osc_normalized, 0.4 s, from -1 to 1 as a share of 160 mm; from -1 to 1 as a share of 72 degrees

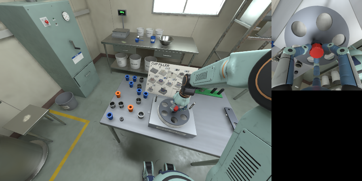R 400 -39 148, 0 1 -100, -99 -11 0, 34, tips 0 -25 146, 22 12 146, -22 12 146. Base. Camera 52 216 706, 66 5 -75, 7 -100 0

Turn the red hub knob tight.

[0.000, 0.000, -0.004, 0.000, 0.000, 0.000, 0.49, 0.000, -0.076, 0.026, 0.087, 0.042, 0.034, -0.082, 0.056, 0.034, 0.000, 0.000, 0.000]
